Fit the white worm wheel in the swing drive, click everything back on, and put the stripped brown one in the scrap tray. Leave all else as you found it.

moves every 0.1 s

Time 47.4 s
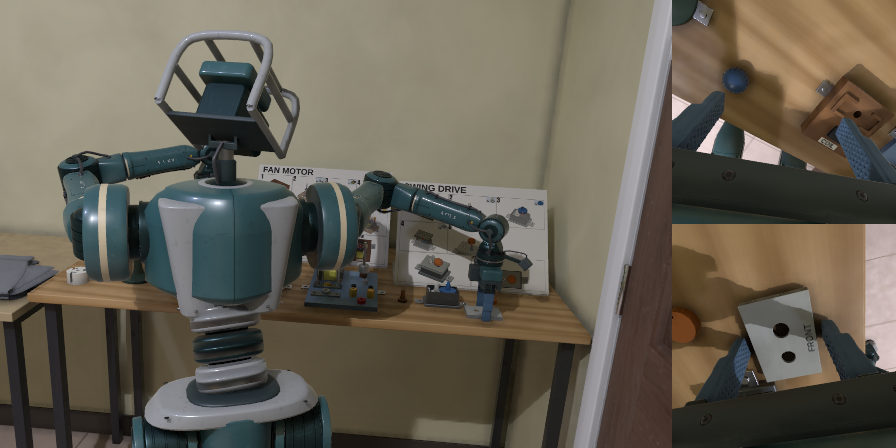C515 R596643583499600500492500400071e529574613 L422611610500600499596501529110e357568575

hold
R500500500500499500460
R500500500500499500460
R500500500500500500460
R500500500500501500460
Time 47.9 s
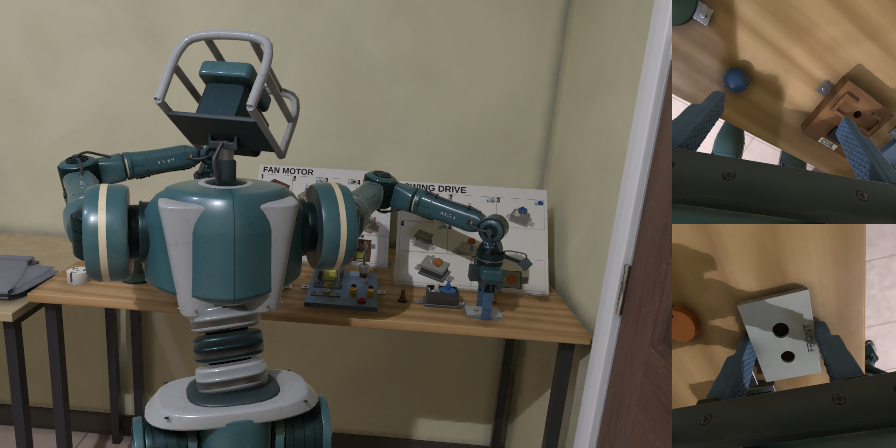C515 R596643583499600500492500400058e529574613 L422611610500600499596500529110e357568575

R500500500500500500490
R500500500500500500490
R500500500500500500490
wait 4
R500494500
R500486500
R499475501
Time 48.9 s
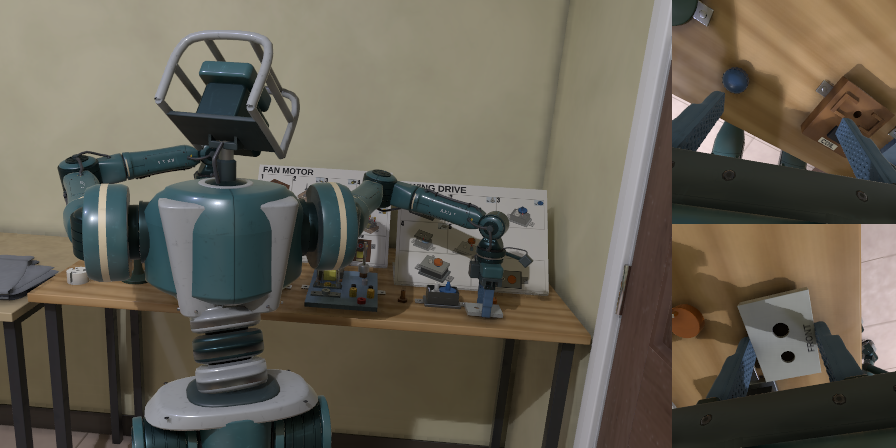C515 R596640583499600500492500400057e529573613 L422611610500600499596501529110e357568575

R496467503
R483467511
R469475520
R460485526
R458496526
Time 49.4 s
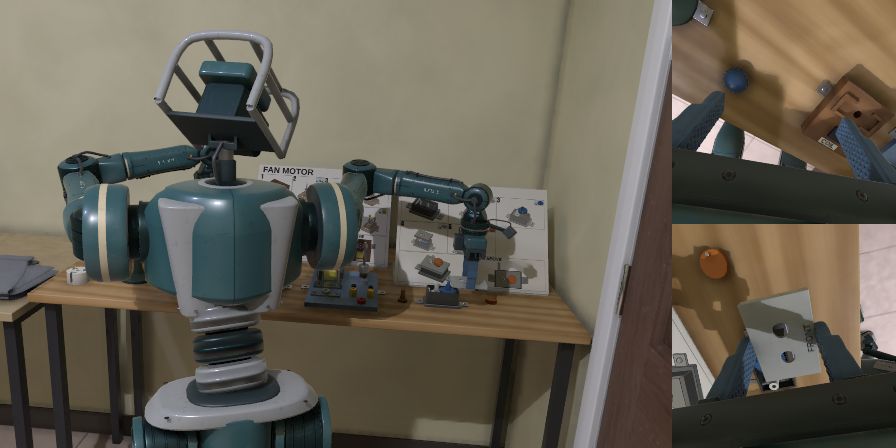C515 R584626591500600500492500400057e514568616 L422611610500600499596501529110e357568575

R466504521
R476508515
R488510508
R497509502
R500506500
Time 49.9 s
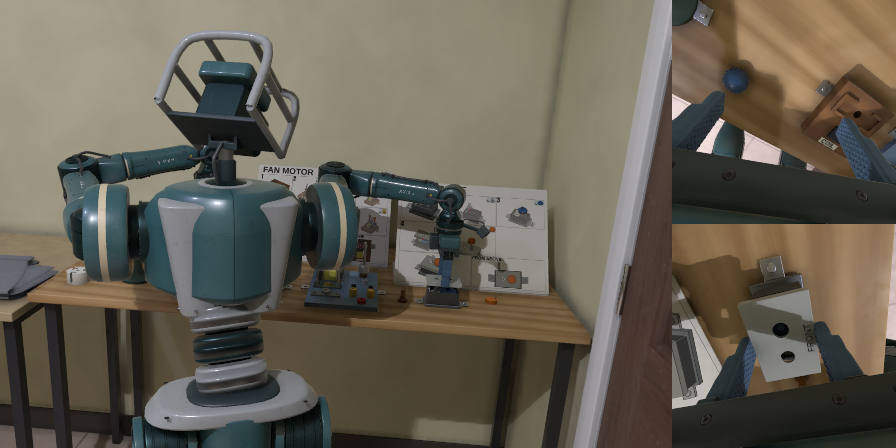C515 R573629598499600500492500400057e501570617 L422611610500600499596501529110e357568575

hold
hold
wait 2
R501501500
R500503500
R500505500
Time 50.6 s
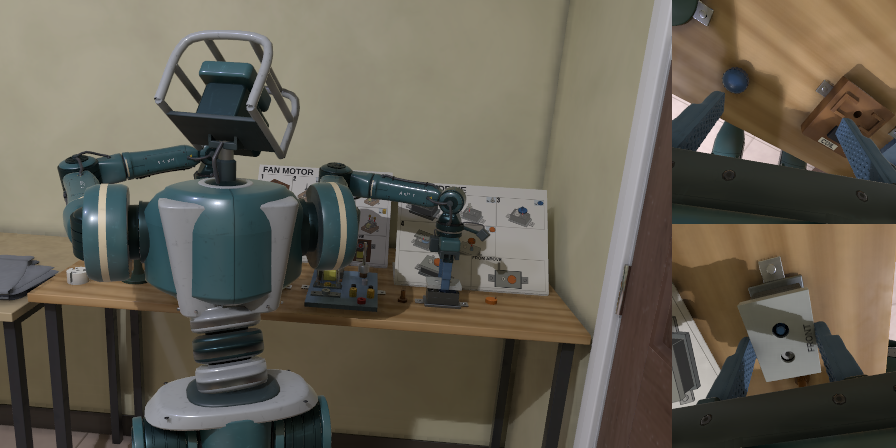C515 R573631597499600500492500400057e501571617 L422611610500600499596500529110e357568575

R500505500
R500505500e500499500
R500505500
R500504500
R500504500
